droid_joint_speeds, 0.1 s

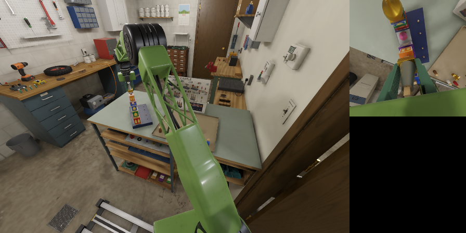R joints -18 42 69 0 69 11, 959 285 259, 0 -1 -100, 11 -99 1, 35. Torso joints 637. Base. Head -14 38. Camera 24 174 691, 76 -20 -61, -25 -97 0

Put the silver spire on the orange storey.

[0.01, 0.01, 0.00, 0.00, -0.01, -0.01, 1.00, 0.000, 0.000, 0.000, 0.00, 0.00, 0.00]
